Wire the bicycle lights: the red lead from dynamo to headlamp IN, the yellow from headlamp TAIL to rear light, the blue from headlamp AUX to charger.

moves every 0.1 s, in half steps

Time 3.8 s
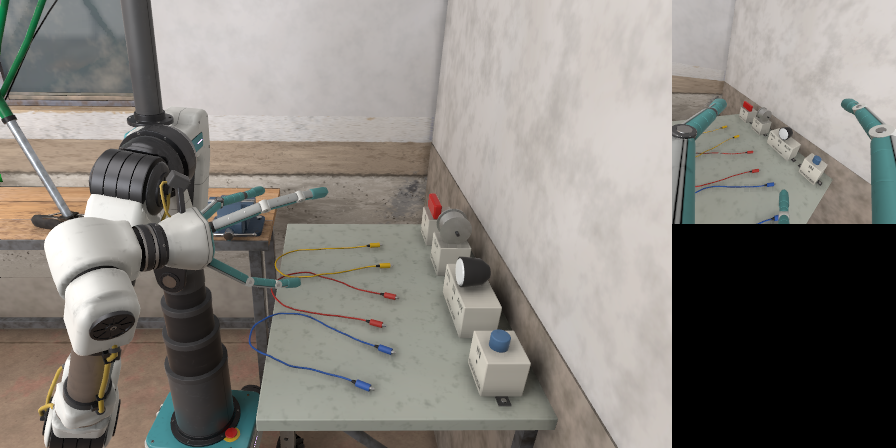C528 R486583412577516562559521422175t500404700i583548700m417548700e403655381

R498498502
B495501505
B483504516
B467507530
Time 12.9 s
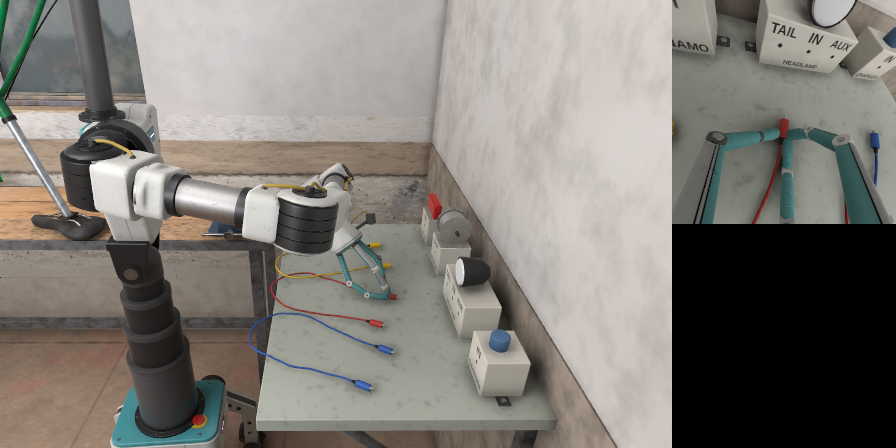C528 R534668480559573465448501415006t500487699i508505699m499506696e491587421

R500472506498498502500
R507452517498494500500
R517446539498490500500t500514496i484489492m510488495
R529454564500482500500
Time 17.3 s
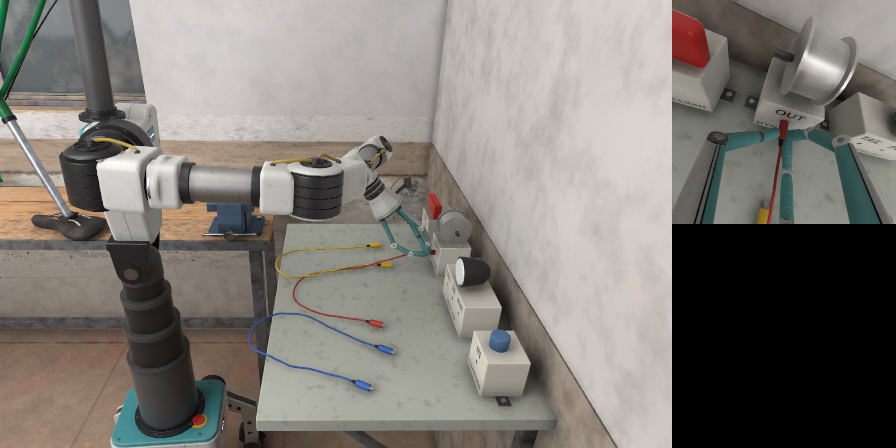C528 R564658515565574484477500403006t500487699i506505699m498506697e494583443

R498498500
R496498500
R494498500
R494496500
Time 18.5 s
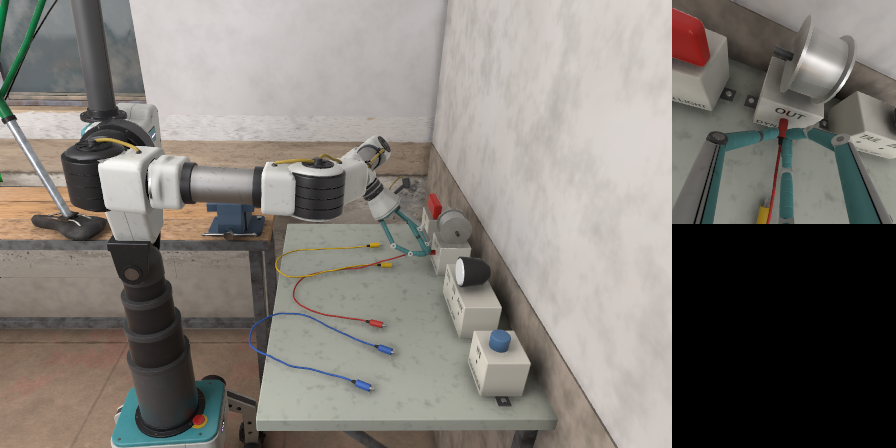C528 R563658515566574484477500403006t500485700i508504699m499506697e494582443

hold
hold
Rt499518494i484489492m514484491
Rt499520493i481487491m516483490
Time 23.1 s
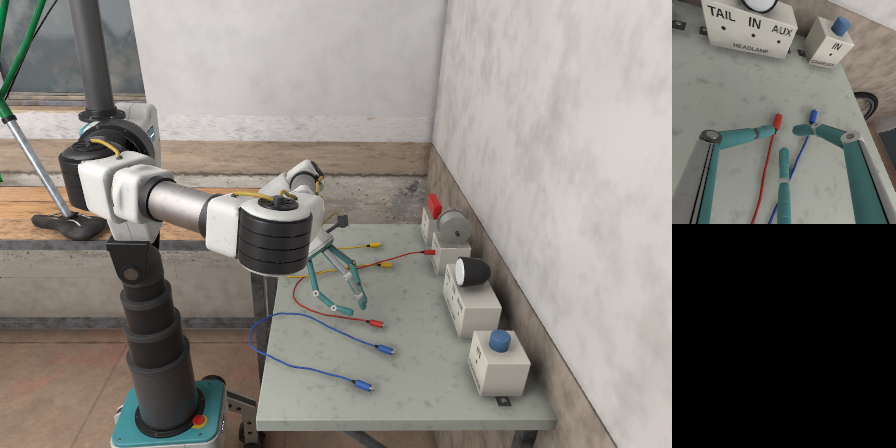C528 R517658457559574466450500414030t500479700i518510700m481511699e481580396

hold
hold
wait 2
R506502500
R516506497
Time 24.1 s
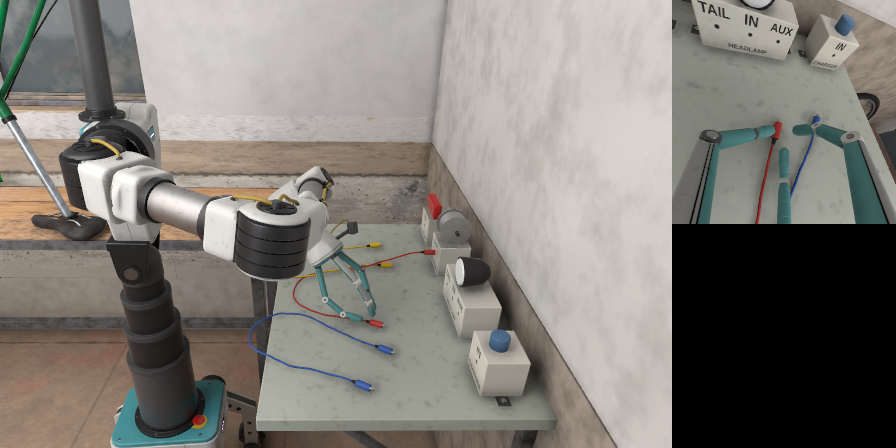C528 R522661455558574465449500414030t500478700i518510700m481511699e480581395

R508536497
R502528502
R498518502
Rm495500502
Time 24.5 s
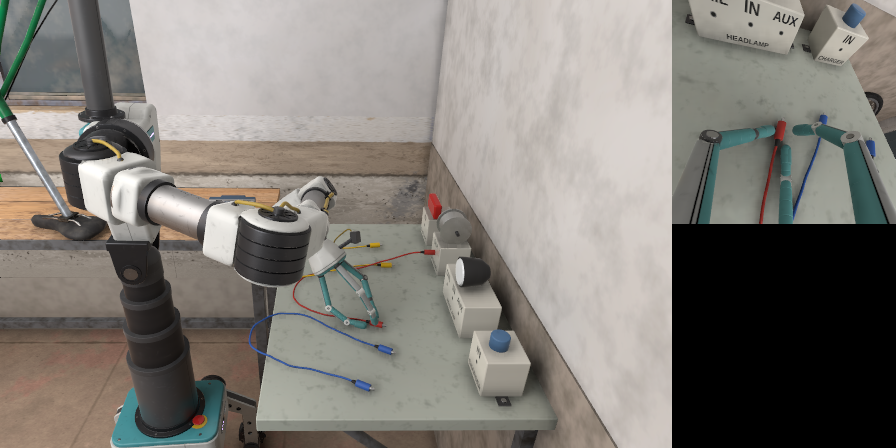C528 R524666454558574466449500414026t500479700i518510700m487511697e480584396

Rm491500503
Rm488501504
Rm486501504
Rm484501505
R500506500t500505500i495497500m495498504
R500510500m497497503
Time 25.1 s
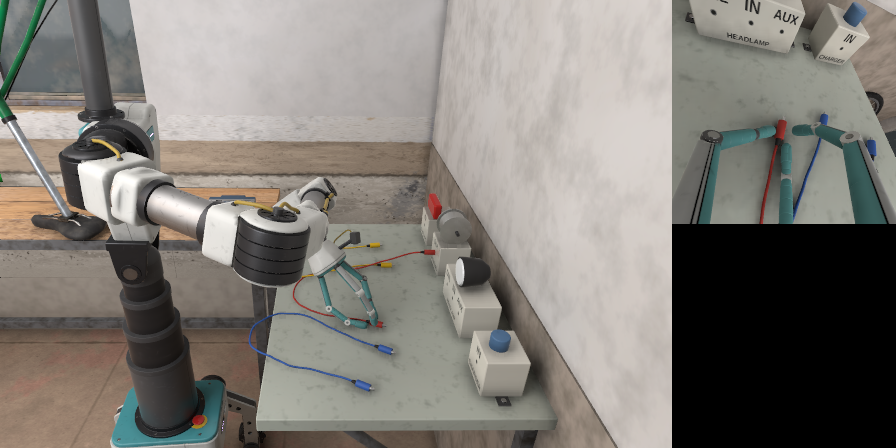C528 R524667454558574466449500414023t500480700i517510700m490510697e480584395

R502514500t500505500i495497500m498497502
R502512500t500505500i495497500m498497502
Rt500505500i495497500m497497503
R500508500t500500499i495497500m492500503
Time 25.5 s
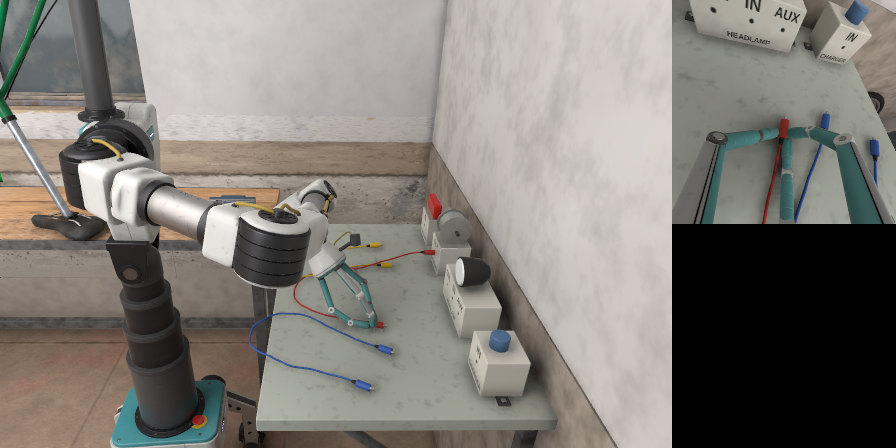C528 R524668455558574466449500414010t500485700i510506700m497507697e480585396

Rt500499500i495497500
Rt500506498i493496497m499495500
R500508500t500515496i484491493m508491497
Rt500522492i476486487m517485492
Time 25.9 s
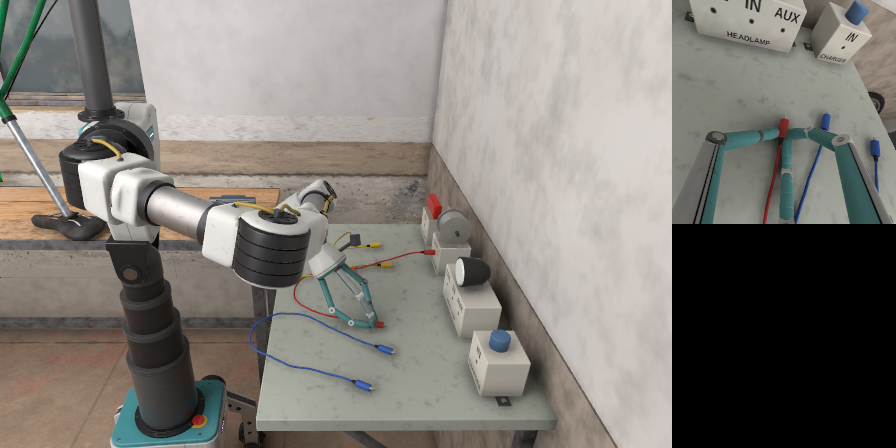C528 R524668455559573466450500414007t500486699i508505700m498506697e480585396

Rt500522492i475485487m518485491
hold
R498500498
R498486498m517484490
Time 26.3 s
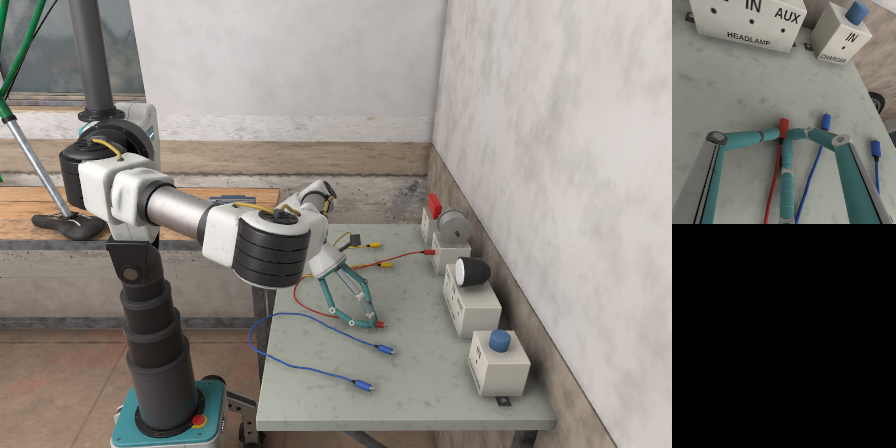C528 R524668455559573466450500414006t500487699i508505699m499506697e480585396

R506468502500498502500
R519448507500494500500t500517494i480487489m514486492
R541442515500486500500t500514496i484489492m510488495
R572452524500476500500e493462487
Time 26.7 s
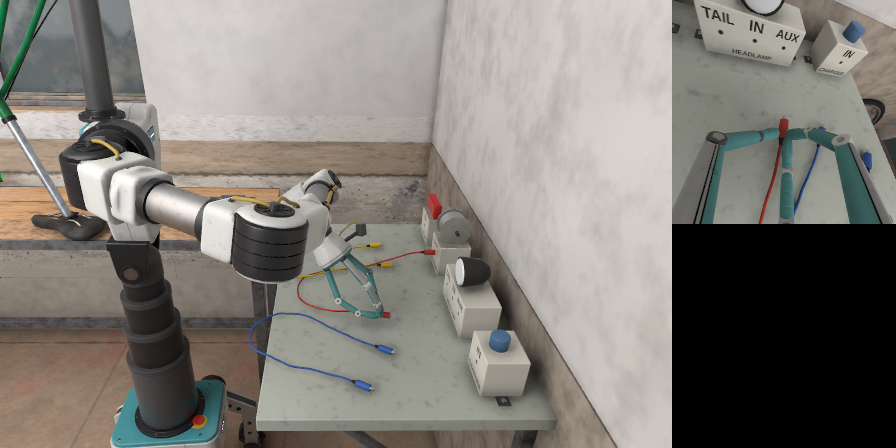C528 R529661456560574469454500411006t500486699i508505699m498506697e480581394

R599470532500468500500e495470492
R613484537500464500500t500515495m511489494
R611492535500464500500t500517494i483489491m512488493
R601494530500470498500t500519494i480487490m514486492
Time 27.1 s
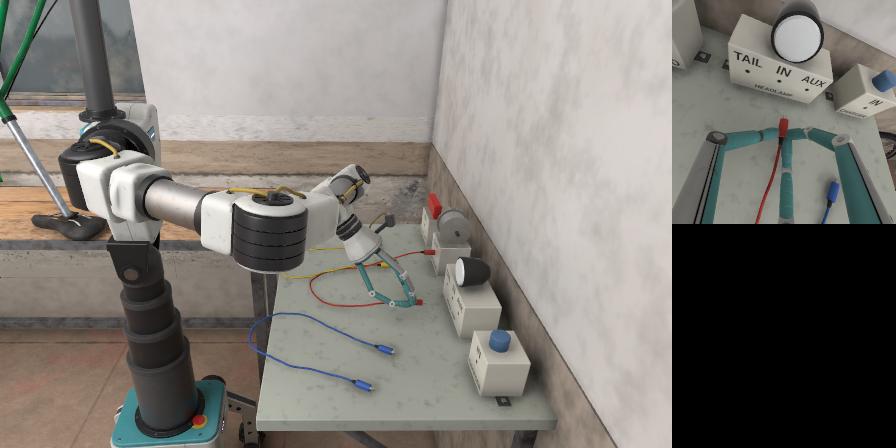C528 R548659462564574481472499404006t500486699i508504699m498506697e480577394

R582496522500478498500t500521492i478485488m517485490
R561498513i477485488m518484490
R539498507t500518494i481487490m514486492
R518498503t500514495i485489492m511488494
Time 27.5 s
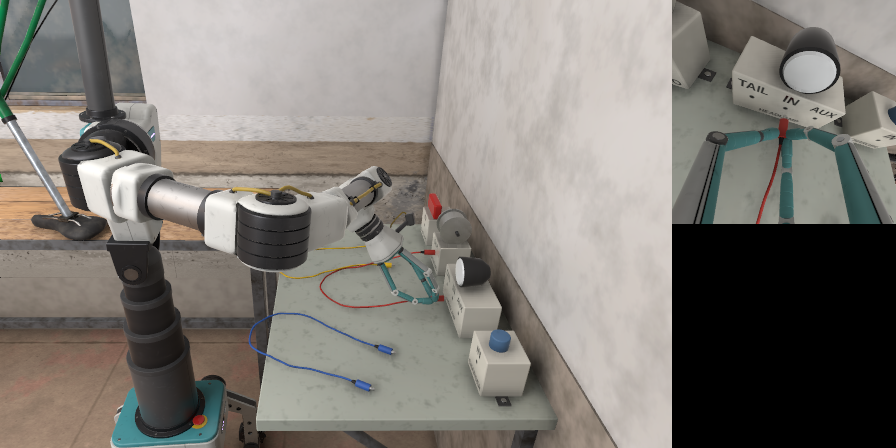C528 R559658464566574486479499402006t500486699i508504699m499506697e481577396

Rt500515495
hold
hold
R502496504500504500500
R505496508500508500500
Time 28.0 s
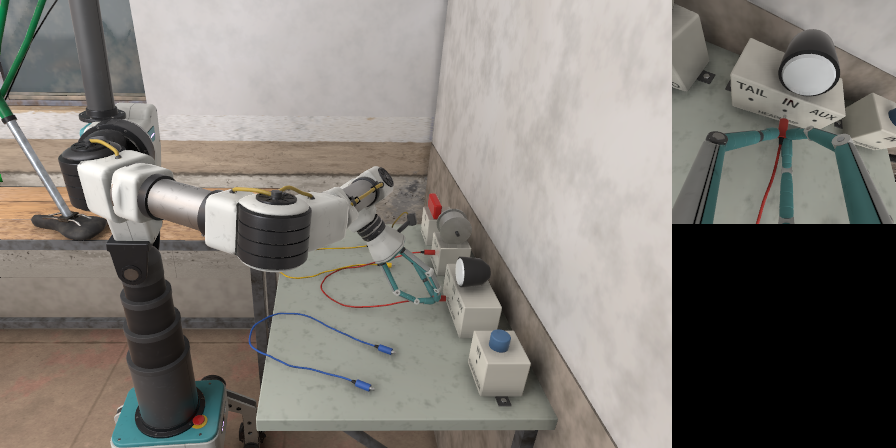C528 R560658464566574485478500402006t500486699i508504699m499506697e481577396

R509496507
R508496505
R508496501500502500500
R510496501
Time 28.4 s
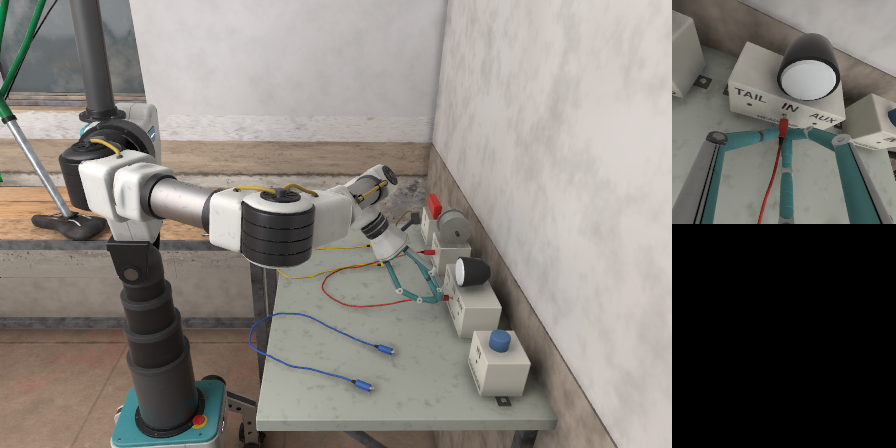C528 R561658465565574483476500403006t500486699i508504699m498506697e482577398

R510498501
R510496501
R512496501t500517495i483487492m514486492
R514496501t500519494i481485490m517484490
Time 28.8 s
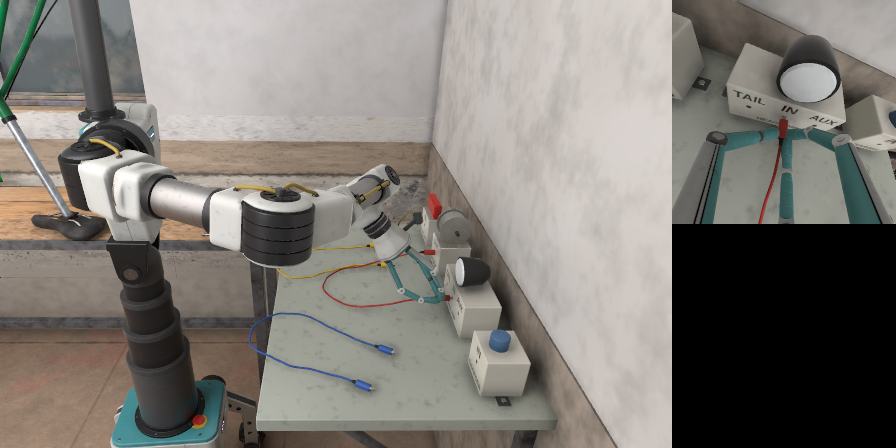C528 R562658465565574483476500403006t500486699i507504699m498506697e482578399

R514498501t500521492i478484488m519483488
hold
Rm518483489
Rt499520493m518482489
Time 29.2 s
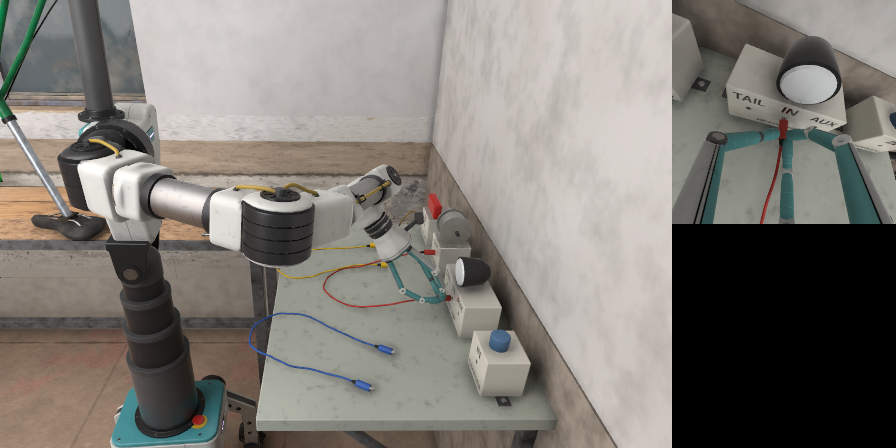C528 R563658465565574483476500403006t500487698i507505699m498507697e482578399

hold
hold
R512496501
R514498501
hold
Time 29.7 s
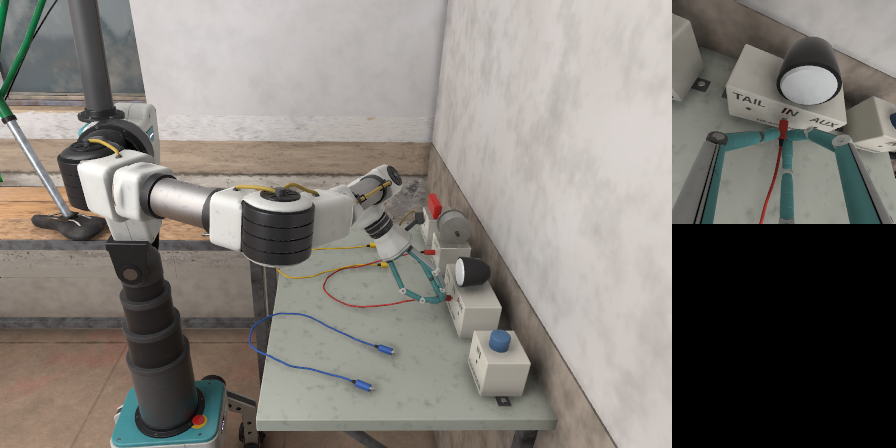C528 R563658465565574483476499403006t500487698i507505699m498507697e483578399

Rt499519494i480482489m519481489
hold
hold
R516498501
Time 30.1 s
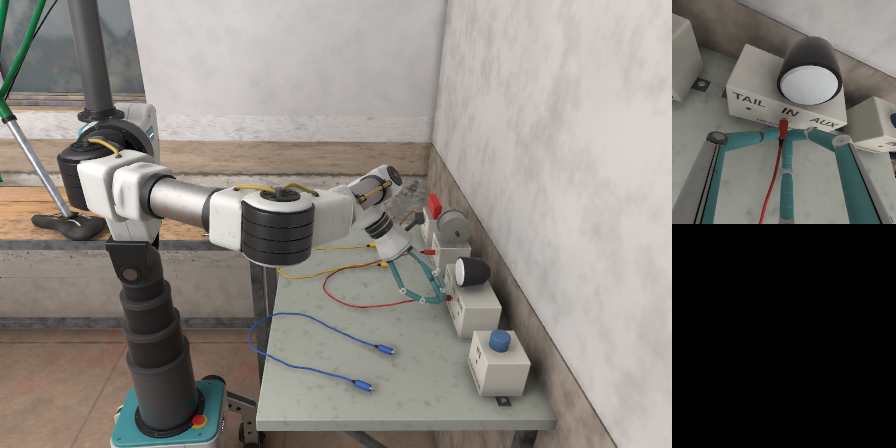C528 R563658465565574483476499403006t500487699i507505699m498507697e483578399

R518498501
R520498500
R520498500t500521492i477485488m519484490
hold
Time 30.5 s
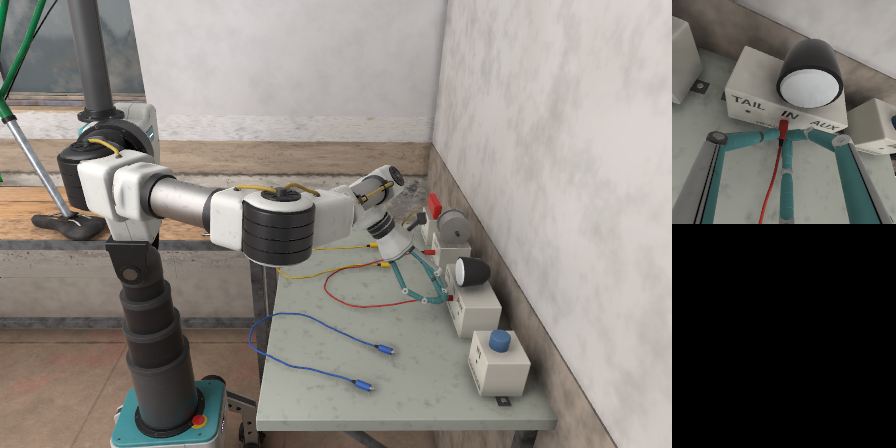C528 R564659465565574483476500403006t500487699i506505699m498507697e483578400

R514498499
hold
hold
R506496498
R498496498
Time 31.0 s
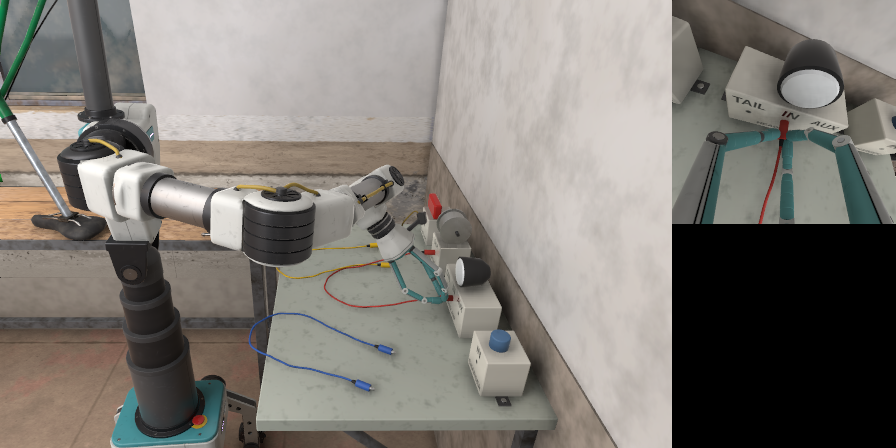C528 R564659465565574484476500403006t500488698i506506699m498507697e483578400

R496496498
R494496498
hold
hold
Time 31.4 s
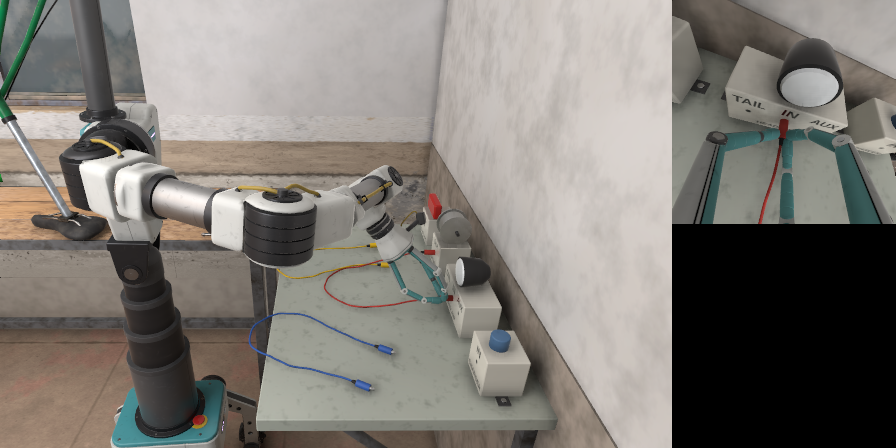C528 R564659465565574483476500403006t500487698i507505699m498506697e483578399

hold
R496496500t500510497i487493495m509492496
R498496502t500501500i499500500m500500501
Rt500499500i501501500m499501500
Rt500499500m499501500
Rt500499499i501501499m498501499
Rt500498500i502501500m498501500
Rt500492500i509505500m488504501
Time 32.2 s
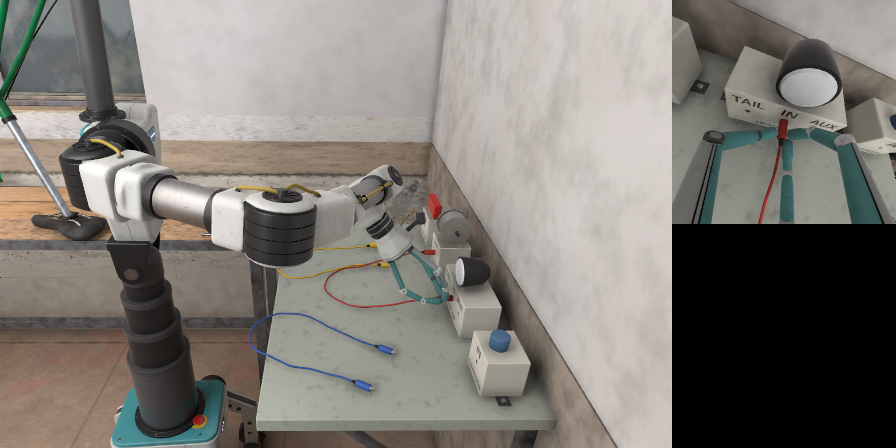C528 R564658465565574483475500403013t500483699i510507699m495509697e483578399

Rt500492501m488503502
Rt500495500i507503500m489502501
Rt500501500m495500501
R496498504m497500501
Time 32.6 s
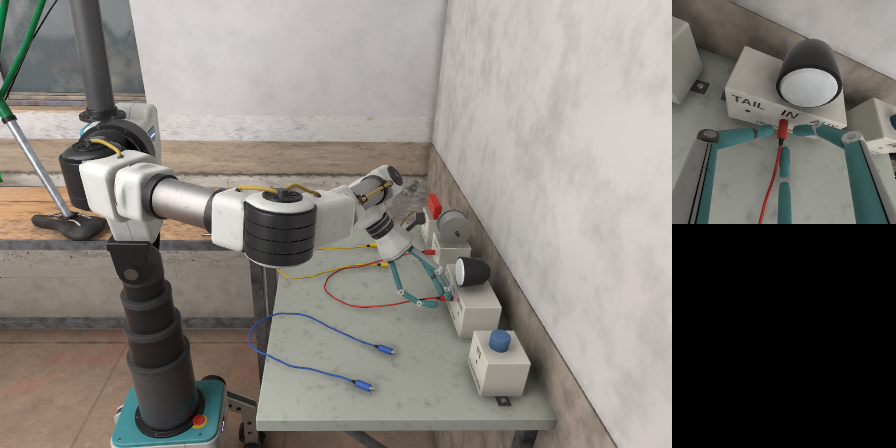C528 R564658465565574483475500403030t500477699i518511699m483511699e483578399

hold
hold
hold
R492484501e498488496
R482470503
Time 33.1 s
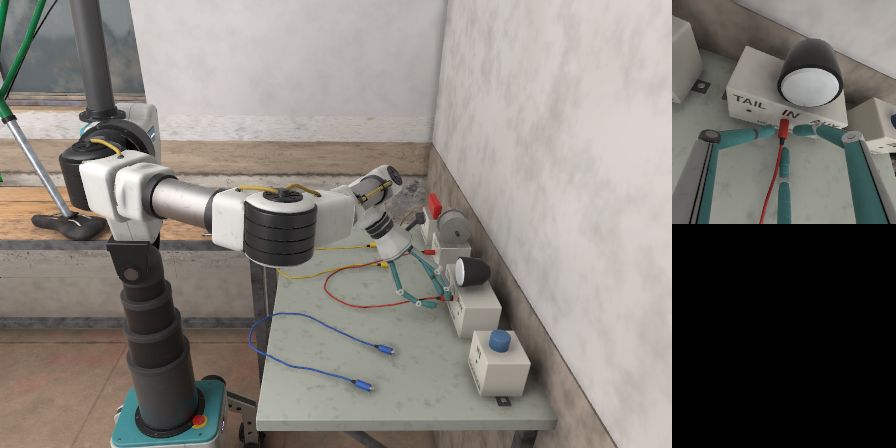C528 R564658465565574483476500403030t500478699i518511699m482511700e483578399

R469454512
R454450528
R440456555
R428468582500502500500
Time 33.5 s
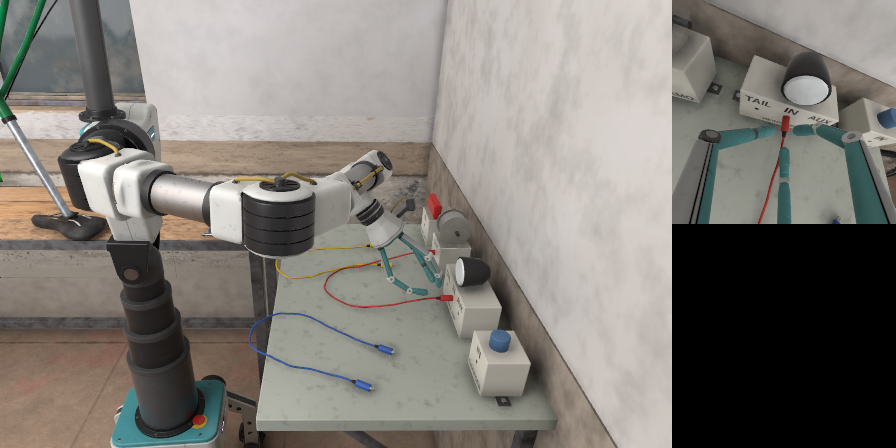C528 R557651469565574484476500403030t500478699i518511699m482511700e483573400

R422482602
R420490611498504498500
R421498615498504498500
R421500615498504498500e535506610
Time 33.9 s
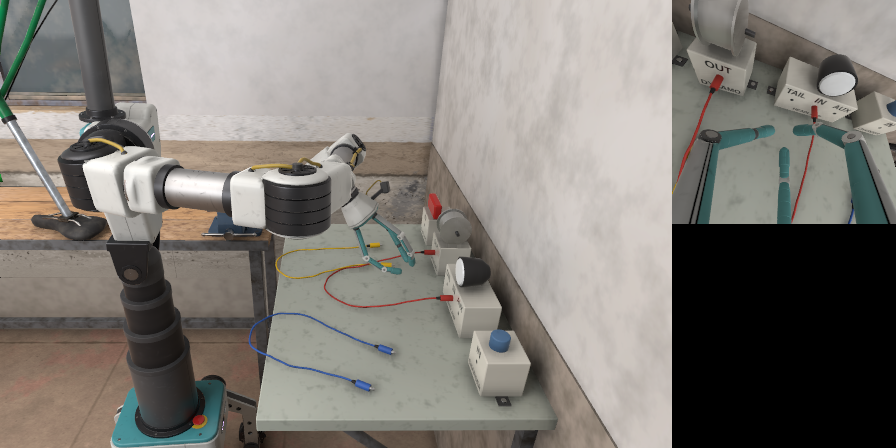C528 R544649487566573482474500403030t500478699i518511699m482511700e489573414

R421504615500504498500e529508612
R424504610
R434504600
R443504585500502500500
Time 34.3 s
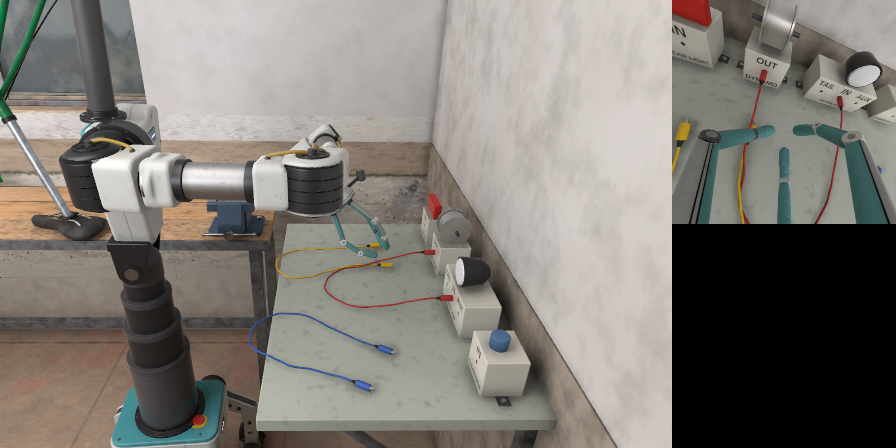C528 R532649506566573481472500404030t500478699i518511699m482511700e494575434

R455506564
R468504547e500496554
R480502528e500490530
hold
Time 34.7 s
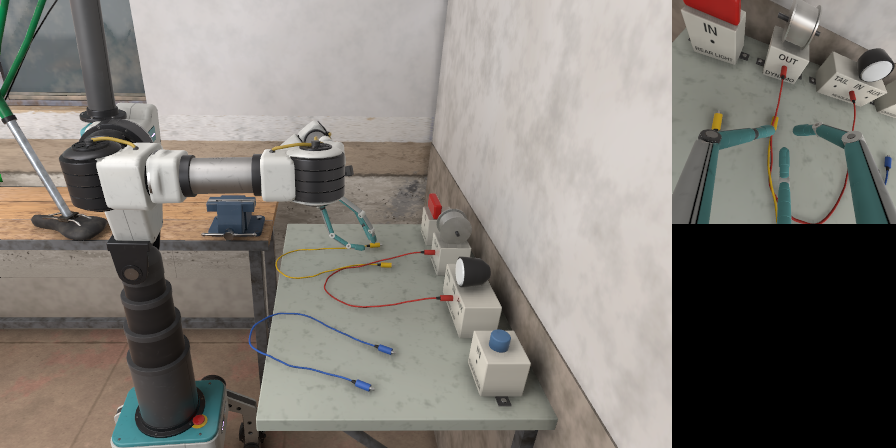C528 R526650515566573480472500404030t500478699i518511699m482511700e494575445

hold
hold
hold
hold
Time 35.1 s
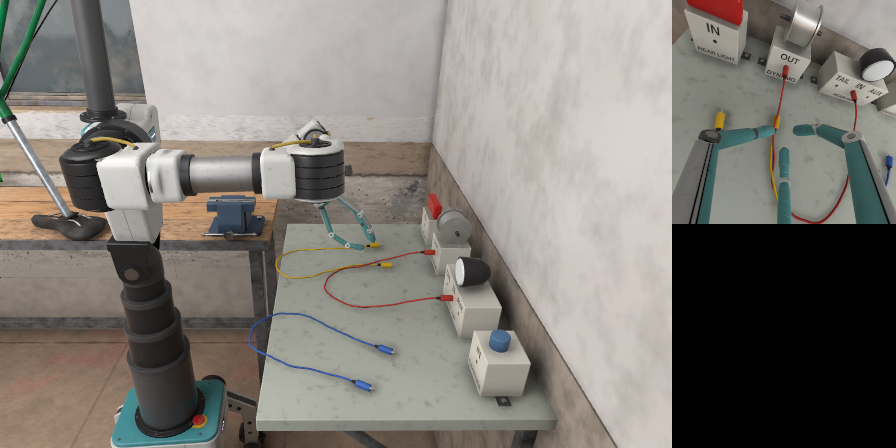C528 R525651515566573481472500404030t500478699i518511699m482511700e494575445

R508504501
R518512501500498498500
R534520497500496498500
R542526497500494500500
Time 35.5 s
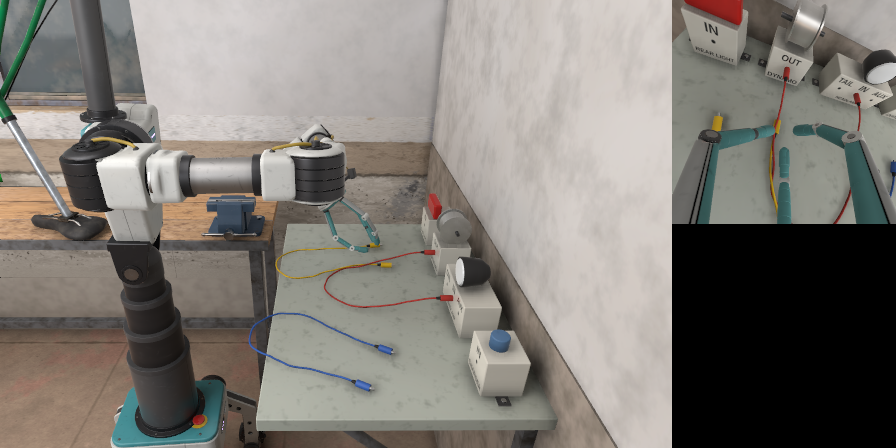C528 R528653515566572481473500404030t500478699i518511699m482511700e494575445

R550532496500494500500
R550538496500494500500
R544546497500494500500
R534548495
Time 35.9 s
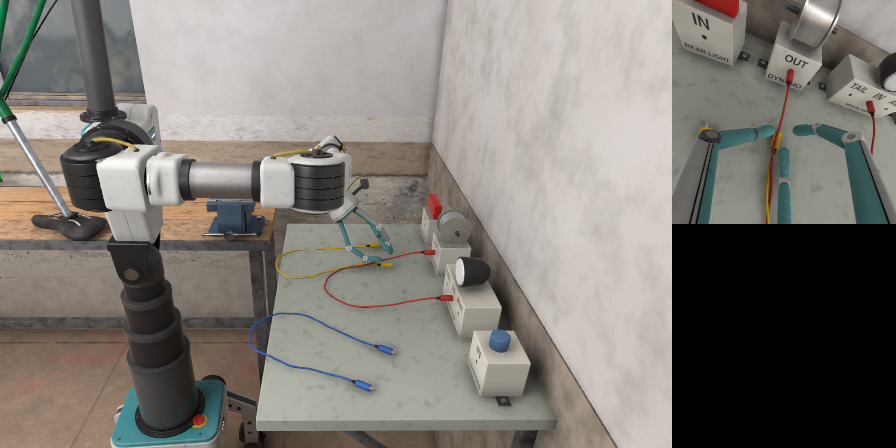C528 R538660514567573483476500403030t500478699i518511699m482511700e494579442

R522538478
R513524459
R508510443
R503502438
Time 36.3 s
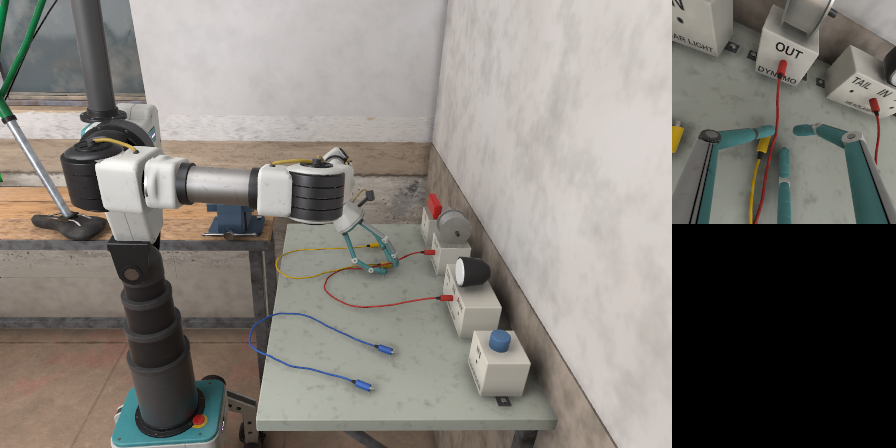C528 R540665507567573484477500403030t500478699i518511699m482511700e494581437

R502498444
R499496456
R496482476
R490468497
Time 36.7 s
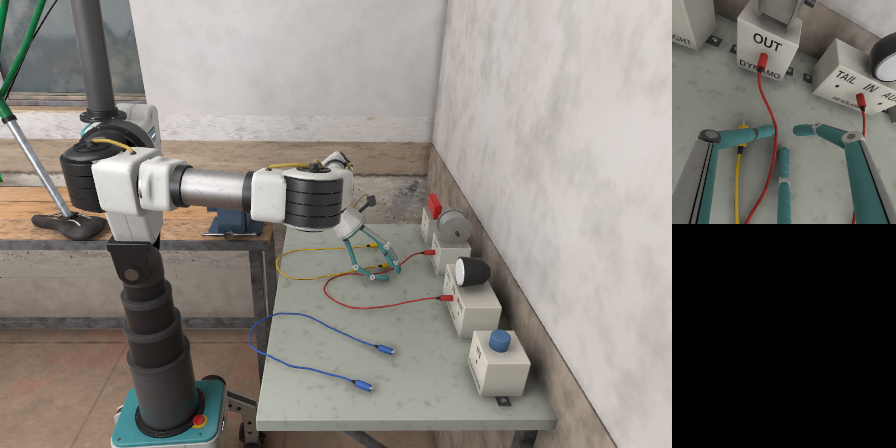C528 R541664500567573484477500403030t500478699i518511699m482511700e493580428

R478462522
R461466543
R452480558
R449490564
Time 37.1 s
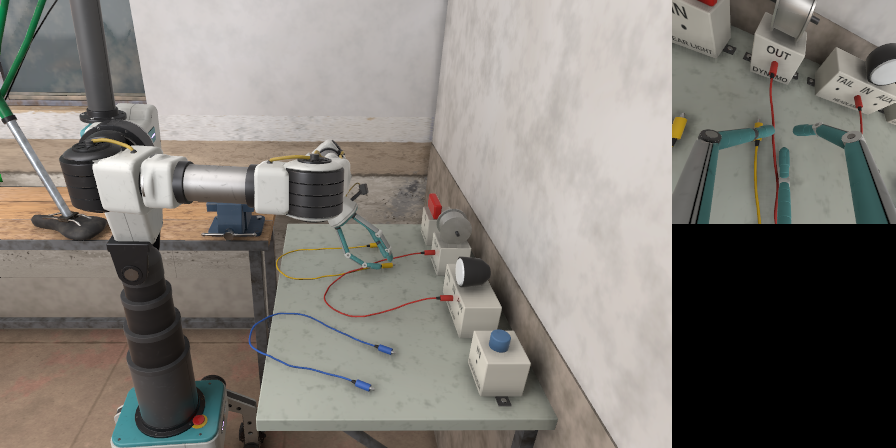C528 R535659507567573484477500403030t500478699i518511699m482511700e493577433

R456500556
R465502543
R478502526
hold
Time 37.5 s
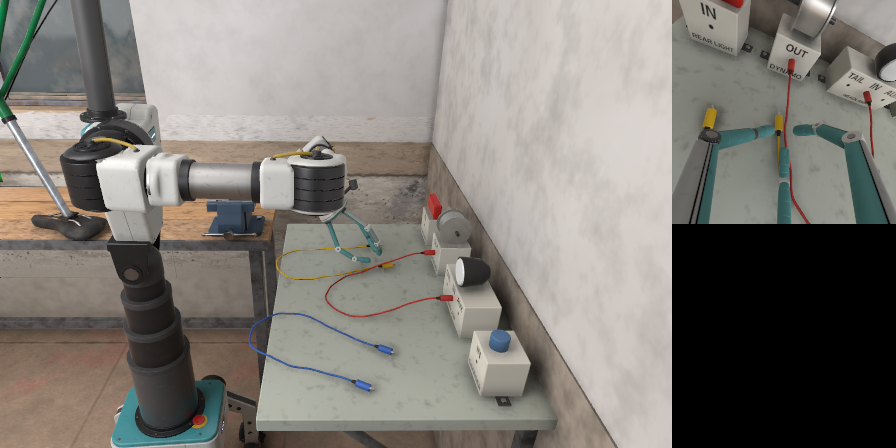C528 R530659513567573484477500403030t500478699i518511699m482511700e494579441

R496498504
hold
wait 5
R510498497500494500500
R519498492500486498500
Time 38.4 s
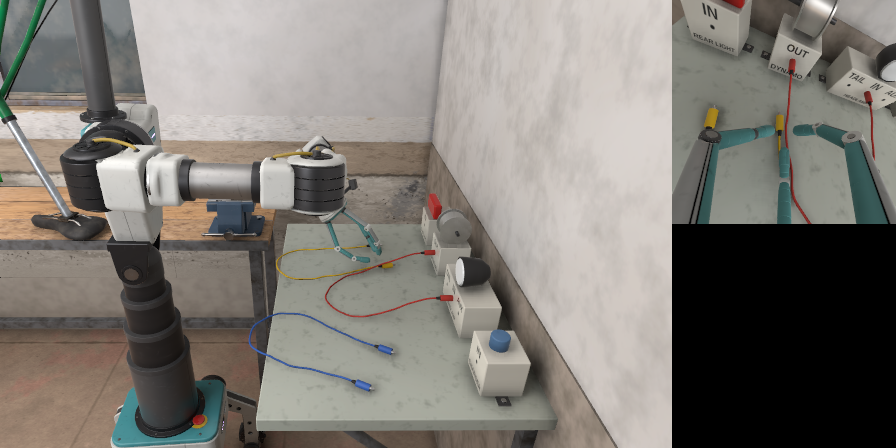C528 R530659514567573485478500403030t500478699i518511699m482511700e494579441

R533498487500476498500
R541500485500470500500
R549506484500470500500
R549512484500474500500
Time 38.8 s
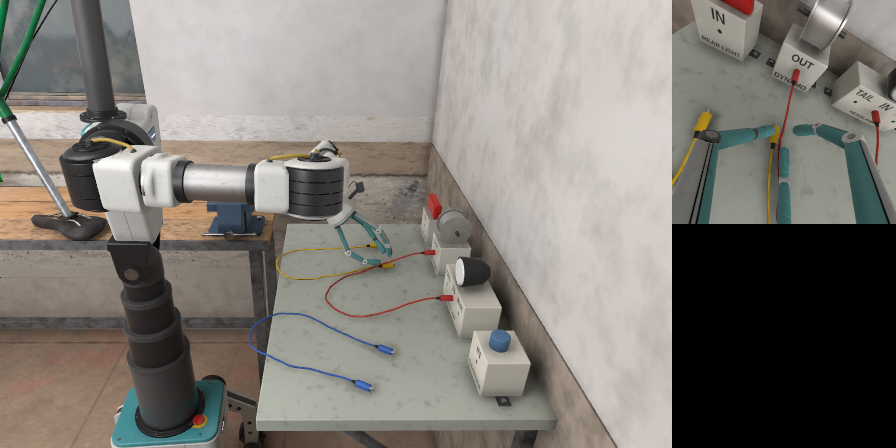C528 R537660512569572495492500400030t500478699i518511699m482511700e493577432

R533518491
R518522499500492500500
R501518514
R494508529
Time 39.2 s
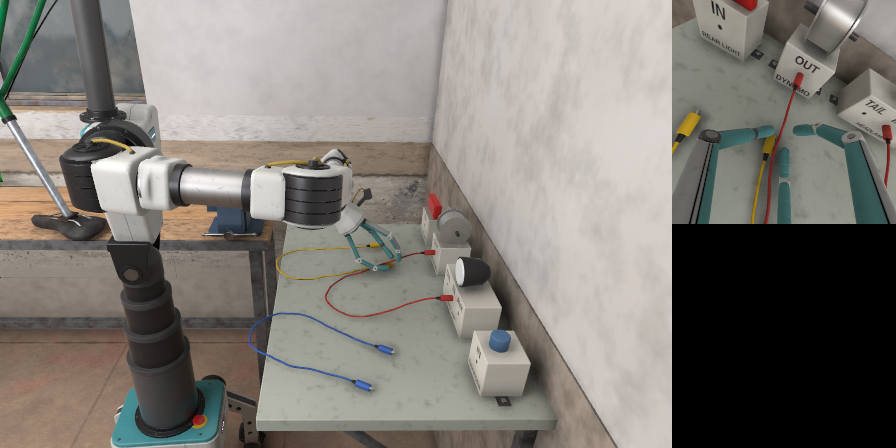C528 R542663511569573500500500400030t500478699i518511699m482511700e493579428

R489500543
R490498547e505498542
R490498547e503502544
R491496539e503500536
